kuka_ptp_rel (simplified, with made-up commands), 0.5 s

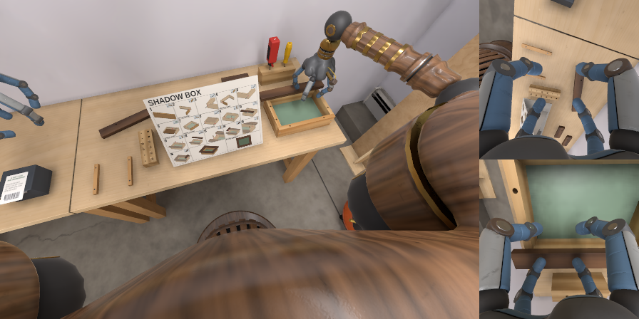R joints 72 77 -92 97 77 -89 -20, 648 -505 101, 1 0 -100, 71 71 1, 86, tips 0 -53 179, 53 0 179, 0 53 178, -53 0 178. L joints 80 98 -85 105 99 -92 -92, 595 530 305, 0 0 -100, 46 89 0, 88, tips 0 54 179, 53 0 179, 0 -54 179, -54 0 179. Torso joints 322. Base. Camera 94 -15 744, 41 -11 -91, -26 -97 0

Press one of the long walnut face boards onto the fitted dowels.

R: PTP_REL {A1 0.35, A2 -1.28, A3 -1.07, A4 -0.28, A5 -1.30, A6 0.85, A7 -0.34}
L: PTP_REL {A1 -0.36, A2 0.05, A3 -0.08, A4 -0.31, A5 0.01, A6 -0.08, A7 0.04}
L: GRIP(88.4)
